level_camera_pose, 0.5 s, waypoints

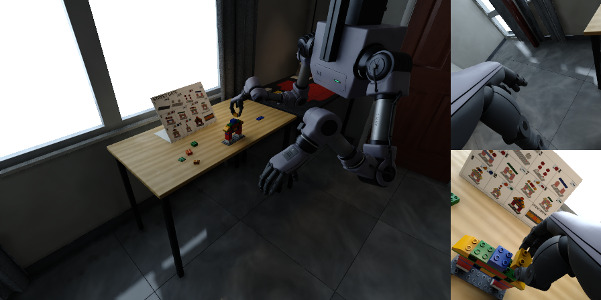R 60 618 1337, 0 100 0, -74 0 67, 25, tips 14 27 124, 22 67 125, 5 67 125, -12 43 56, -28 41 50. L 163 501 572, 0 100 0, 96 0 28, 96, tips 15 12 123, 26 -105 124, 5 -106 125, -16 -106 122, -40 -102 103. Base. Camera 789, -1 55 83, 100 1 0
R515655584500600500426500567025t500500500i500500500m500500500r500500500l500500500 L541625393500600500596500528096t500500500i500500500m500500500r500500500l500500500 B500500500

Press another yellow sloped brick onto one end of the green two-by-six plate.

R515659585500600500427500568010t507544478i498476490m500477489 B499500500
